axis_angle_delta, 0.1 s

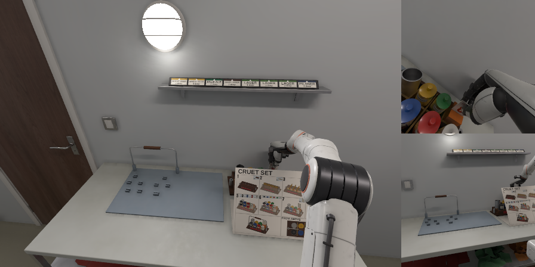R 834 -190 152, 8 -2 -100, 100 4 8, 0, tips 21 56 176, 33 75 178, 9 75 178, -15 61 79, -31 60 72. Base. Camera 32 163 785, 87 7 -49, 8 -100 0

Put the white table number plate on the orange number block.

position: -0.1 0.1 -0.4; rotation: 0.34 0.94 -0.01 0.2; thumb: 0.0 -0.1 0.0; index: 0.0 0.1 0.0; middle: 0.0 0.1 0.0; ring: 0.0 0.0 0.0; little: 0.1 0.0 0.0
base: 0.0 0.0 0.0
